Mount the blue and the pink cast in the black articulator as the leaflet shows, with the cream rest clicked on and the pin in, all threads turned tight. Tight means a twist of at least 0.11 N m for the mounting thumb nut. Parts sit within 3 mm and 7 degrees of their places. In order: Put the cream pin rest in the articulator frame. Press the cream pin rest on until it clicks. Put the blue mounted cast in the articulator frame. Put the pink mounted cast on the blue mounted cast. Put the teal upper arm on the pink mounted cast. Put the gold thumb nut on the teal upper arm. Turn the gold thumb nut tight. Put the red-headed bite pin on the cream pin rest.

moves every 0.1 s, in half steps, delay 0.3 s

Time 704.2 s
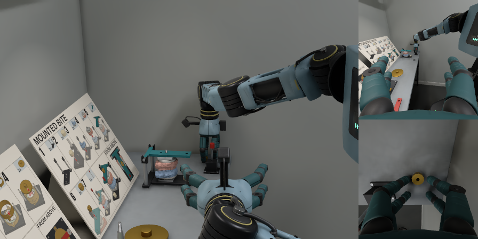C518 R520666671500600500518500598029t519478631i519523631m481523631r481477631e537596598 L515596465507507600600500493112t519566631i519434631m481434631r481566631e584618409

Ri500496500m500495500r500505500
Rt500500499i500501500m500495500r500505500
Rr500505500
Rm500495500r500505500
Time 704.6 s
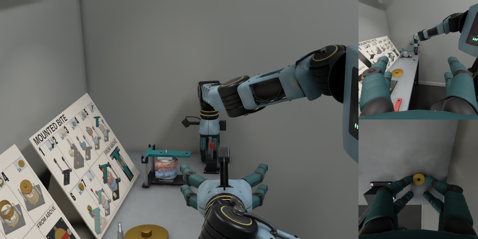C518 R520666671500600500518500598021t519483632i519520631m481517631r481483631e537596598 L515596465507507600600500493112t519566631i519434631m481434631r481566631e584618409

Rm500495500r500505500
Rt500499500r500505500
Rm500495500r500505500
Rm500495500r500505500
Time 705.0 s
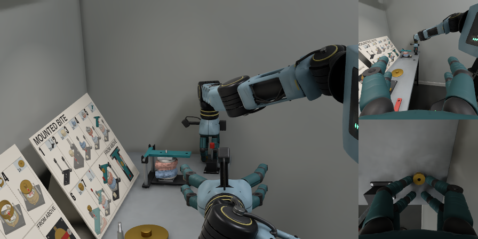C518 R520666671500600500518500598022t519483631i519521631m481512631r481489631e537596598 L515596465507507600600500493112t519566631i519434631m481434631r481566631e584618409

Rm500497500r500501500
Rt500504499i500493498m500494497r500506497
Rt500504500i500495500m500497499r500503499
Rt500501501i500500501m500497500r500502500
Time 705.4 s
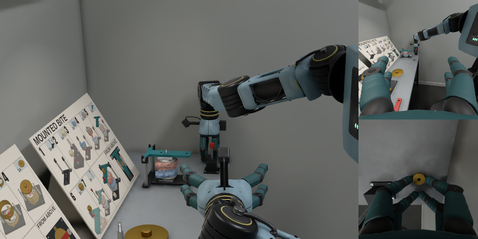C518 R520666671500600500518500598023t519482631i519521631m481507632r481493632e537596598 L515596465507507600600500493112t519566631i519434631m481434631r481566631e584618409

Rt500502499i500495498m500494497r500506497
Rt500506497i500488496m500487494r500513494
Rt500509496i500483493m500483491r500517491
Ri500485494
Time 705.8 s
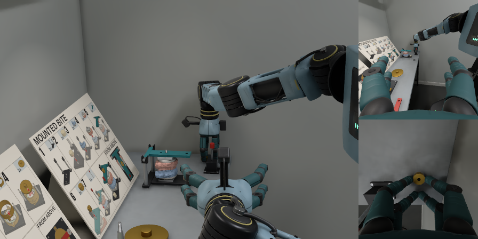C518 R520666671500600500518500598021t519483631i519520632m481507632r481493632e537596598 L515596465507507600600500493112t519566631i519434631m481434631r481566631e584618409

Rt500509497
Ri500485495
hold
hold
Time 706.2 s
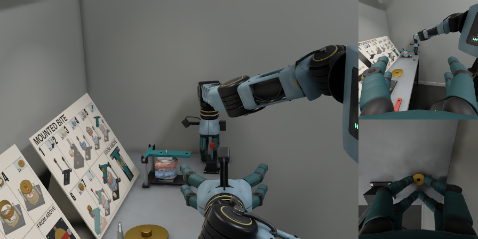C518 R520666672500600500518500598018t519484630i519518630m481506631r481495631e537596598 L515596465507507600600500493112t519566631i519434631m481434631r481566631e584618409

R502486499500496500500
R502474499500492500500
R501464498500480500500
R497460495500466500500
R493452489500446500500
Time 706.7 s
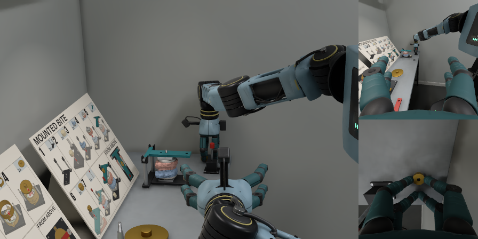C518 R520666671500600500517500599018t519484630i519518631m481506631r481495631e537595598 L515596465507507600600500493112t519566631i519434631m481434631r481566631e584618409

R488446486500432500500
R483440480500422500500
R478440477500418500500e478482477
R475442472500418500500
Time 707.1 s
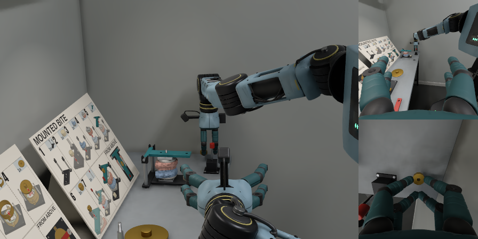C518 R520659671500600500499500600018t519484630i519518631m481506631r481495631e535594597 L515596465507507600600500493112t519566631i519434631m481434631r481566631e584618409

R472446469500418500500
R469448465500416500500
R467452463500416500500
R466454460499416502500
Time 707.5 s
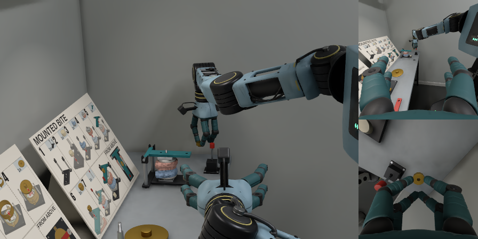C518 R515648667500600500448500586018t519484630i519518631m481506631r481495631e530591591 L515596465507507600600500493112t519566631i519434631m481434631r481566631e584618409

R464458460499416502500
R463460457500416500500
R463462457500418500500e486492471
R461466457500418500500e486490471
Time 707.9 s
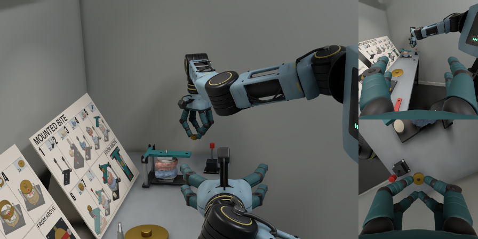C518 R509640661500600500413500550018t519484630i519518631m481506631r481495631e527590586 L515596465507507600600500493112t519566631i519434631m481434631r481566631e584618409

R461468457500416500500
R460470454500416500500
R458472454500416500500
R458476454500418500500
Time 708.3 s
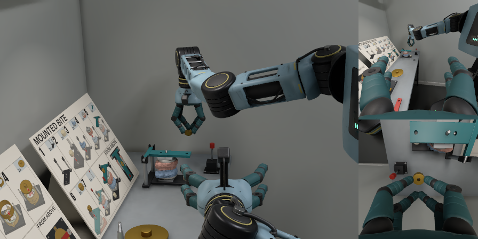C518 R502634654500600501400500503018t519484630i519518631m481506631r481495631e525589580 L515596465507507600600500493112t519566631i519434631m481434631r481566631e584618409

R456480453500418500500
R454484453499416502500
R454486453498416501500
R451494454498416501500
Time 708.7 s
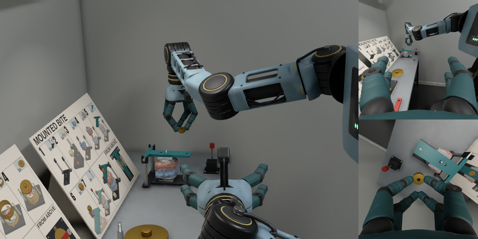C518 R495630647500600501408500460018t519484630i519518631m481506631r481495631e523589577 L515596465507507600600500493112t519566631i519434631m481434631r481566631e584618409

R453502456500418500500e496498484
R454516465500422500500e498500491
R462526474499432502500
R477532487499450502500
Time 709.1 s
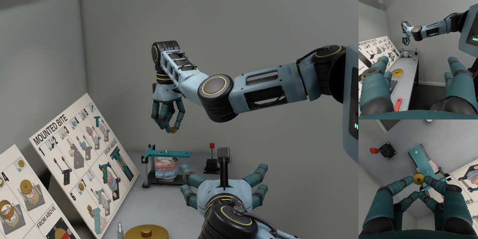C518 R486628638500600500444500417018t519484630i519518631m481506631r481495631e523590573 L515596465507507600600500493112t519566631i519434631m481434631r481566631e584618409

R491530495499470502500
R501520498
R502508499
hold
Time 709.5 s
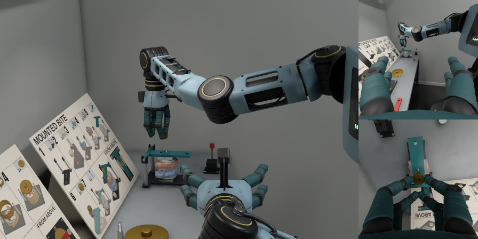C518 R479632634500600499476499403018t519484630i519518631m481506631r481495631e523591573 L515596465507507600600500493112t519566631i519434631m481434631r481566631e584618409

hold
R502498499
R505502497
R509506498
R511508497
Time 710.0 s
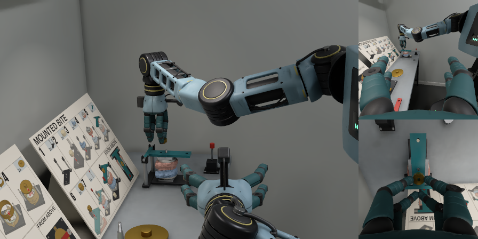C518 R479635634499600499482499402018t519484630i519518631m481506631r481495631e523592573 L515596465507507600600500493112t519566631i519434631m481434631r481566631e584618409

R511508497
R509508497
R509510497
R509510497
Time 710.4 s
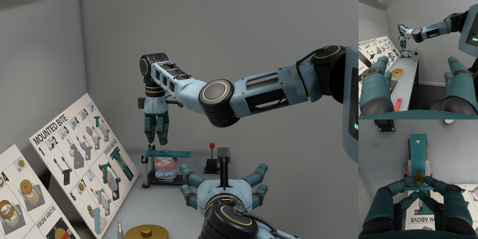C518 R480636634499600499482499402018t519484630i519518631m481506631r481495631e523593572 L515596465507507600600500493112t519566631i519434631m481434631r481566631e584618409

R509512498
R507512498
R505512497
R503512497
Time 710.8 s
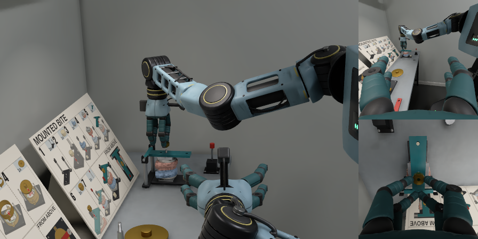C518 R481638634499600499482499402018t519484630i519518631m481506631r481495631e524595571 L515596465507507600600500493112t519566631i519434631m481434631r481566631e584618409

R502512499
R502508499
hold
hold
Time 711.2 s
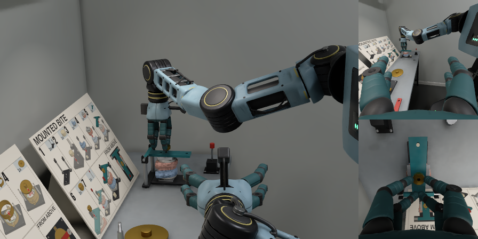C518 R481641634499600499482499402018t519484630i519518631m481506631r481495631e524596571 L515596465507507600600500493112t519566631i519434631m481434631r481566631e584618409

R502502499t500510496i500483493m500482490r500518490
R502504501500508500500t500511496i500482493m500481490r500519490
R504504507500550500500
R509502513500596500500
R514502517500632500500e493480502
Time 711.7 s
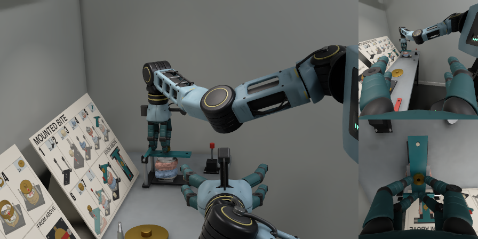C518 R481642634500600499481499402018t519484630i519518630m481505631r481495631e524596571 L515596465507507600600500493112t519566631i519434631m481434631r481566631e584618409

R518502516500646500500e492480498
R521502513500650500500e494484494
R524502509500650500500e494488492
R526502504500652500500e493492488
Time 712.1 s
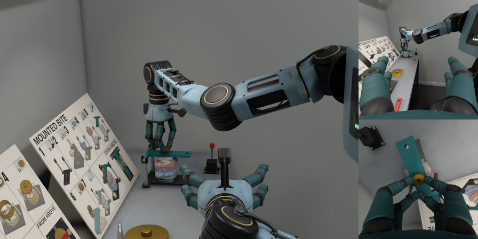C518 R483642636500600499433499426018t519484630i519518630m481505631r481495631e524593572 L515596465507507600600500493112t519566631i519434631m481434631r481566631e584617409

R525502499498652499500e495492482
R525502493498652499500e492490479
R522504490498652499500e493488475
R519502485501652498500e492488470
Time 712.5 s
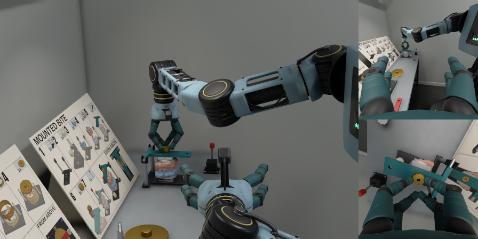C518 R486642637499600500400499505018t519484630i519518630m481505631r481495631e523591570 L515596465507507600600500493112t519566631i519434631m481434631r481566631e584618409

R516502482499652498500e494488471
R513502479499652498500e494486471
R507502477499652498500e494484471
R501502477499652498500
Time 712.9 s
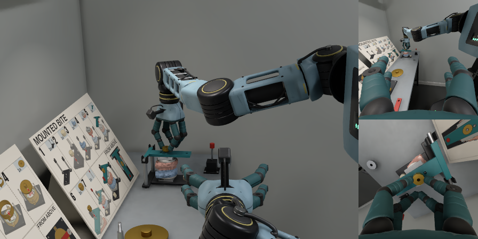C518 R489642636499600499433500574018t519484630i519518630m481505631r481495631e521590567 L515596465507507600600500493112t519566631i519434631m481434631r481566631e584618409

R496502478499652498500
R491502481500650500500
R488504484500652500500
R483502487498652499500
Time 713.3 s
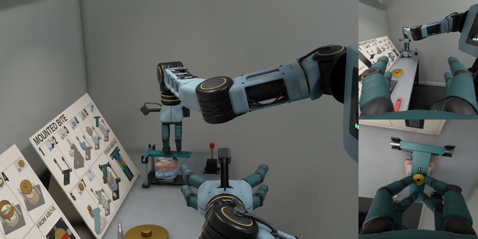C518 R491642632499600499515501599018t519484630i519518630m481505631r481495631e520587562 L515596465507507600600500493112t519566631i519434631m481434631r481566631e584618409

R482502490498652499500e496482501
R480502496498652499500e496482507
R479502502498652499500e498486512
R479502506498652499500e498488520
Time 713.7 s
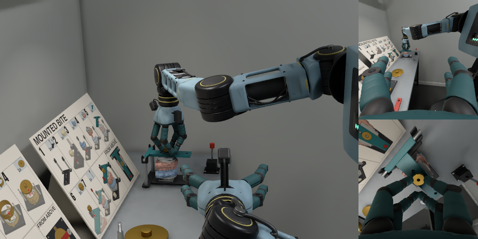C518 R488642628499600500591501541018t519484630i519518630m481505631r481495631e520584559 L515596465507507600600500493112t519566631i519434631m481434631r481566631e584618409

R483502509498644499500e500492521
R489502509498602499500e501494517
Re501498511
R501502502500520500500
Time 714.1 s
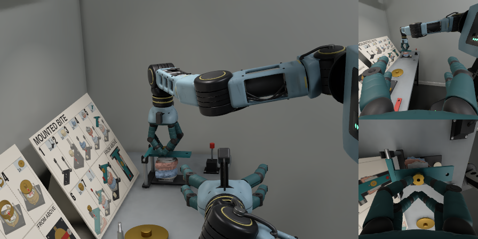C518 R484642628499600500594501465018t519484630i519518630m481505631r481495631e519582560 L515596465507507600600500493112t519566631i519434631m481434631r481566631e584618409

hold
hold
hold
R504498501t500506498i500491497m500490495r500510495
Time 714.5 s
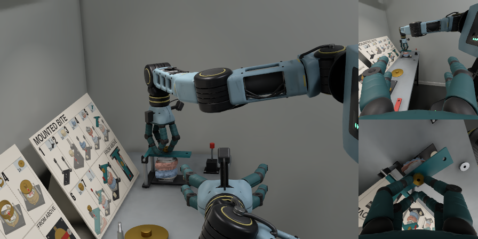C518 R482642630500600500569500428018t519484630i519518630m481505631r481495631e519581563 L515596465507507600600500493112t519566631i519434631m481434631r481566631e584618409

R504494499499492502500t500499500i500499500m500499500r500499500
R510494495499454502500t500498500i500502500m500502500r500498500
R516494490500408500500t500496500i500504500m500504500r500496500
R522496490500374500500t500491500i500509500m500514500r500487500e501506484
R523496492500360500500t500491501i500509500m500516500r500485500e500504487
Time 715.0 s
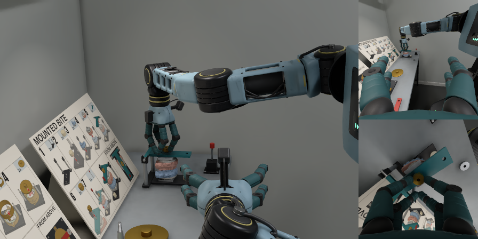C518 R483642629499600500571500430020t519482630i519519631m481506631r481493631e519581562 L515596465507507600600500493112t519566631i519434631m481434631r481566631e584618409

R526498497500358500500t500496501i500503501
R526498504502356501500t500502500i500498500
R525498508502356501500t500503500
R522498511502356501500
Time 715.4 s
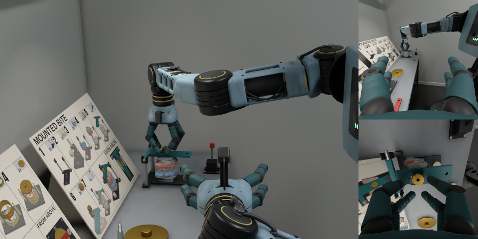C518 R485641628499600500599500483035t519475631i519526631m481517631r481483632e519582560 L515596465507507600600500493112t519566631i519434631m481434631r481566631e584618409

R519498514500356500500r500499500
R515498519500356500500e503510518
R511500520500356500500
R506500523501356502500
